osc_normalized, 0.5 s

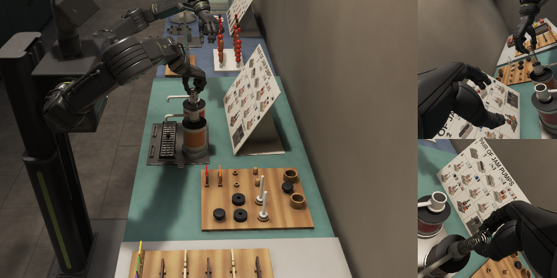R 432 24 269, -1 3 -100, 86 50 1, 18, tips 13 22 104, 20 52 106, 5 53 105, -9 35 47, -18 35 43. L 477 298 335, 0 -39 -92, -51 79 -34, 54, tips 13 -6 105, 20 -73 105, 6 -73 105, -8 -34 55, -18 -33 50. Base. Camera 475 -1217 957, 0 81 -58, 100 -1 -1

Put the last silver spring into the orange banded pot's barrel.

[-0.001, 0.002, -0.279, 0.000, 0.000, 0.000, 0.93, 0.000, 0.000, 0.000, 0.000, 0.000, 0.000, 0.000, 0.000, 0.000, 0.000, 0.000, 0.000, 0.000, 0.000, 0.000, 0.000, 0.000, 0.000, 0.000, 0.000, 0.000, -0.35, 0.000, 0.000, 0.000, 0.000, 0.000, 0.000, 0.000, 0.000, 0.000, 0.000, 0.000, 0.000, 0.000, 0.000, 0.000, 0.000, 0.000, 0.000]
